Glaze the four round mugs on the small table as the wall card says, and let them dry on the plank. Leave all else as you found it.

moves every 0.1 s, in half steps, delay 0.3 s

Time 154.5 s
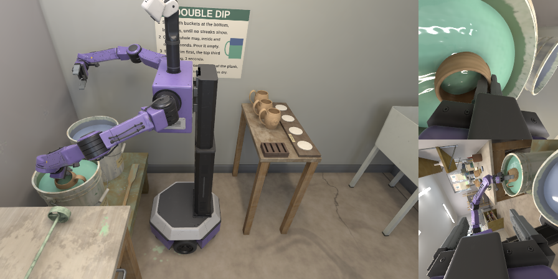C536 R322639567519526405494597526094e395611617 L331725469491582557499443582010e404634418

L502556490461500505500
L503544493468500504500
L502532494478500501500
L502518496488500502500
hold
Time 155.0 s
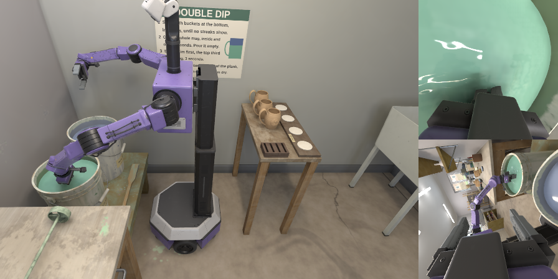C536 R322639567519526405494597526094e395611617 L331739467485593534500466594010e399634427

hold
hold
hold
hold
hold
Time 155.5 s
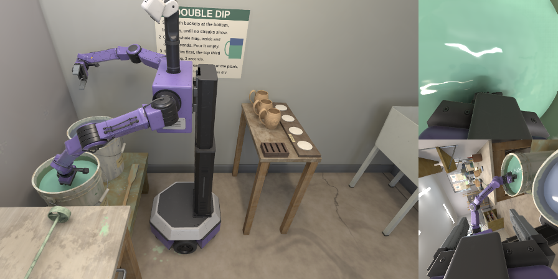C536 R322639567519526405495597526094e395611617 L331744466484596524501475597010e397634431

hold
hold
hold
hold
hold
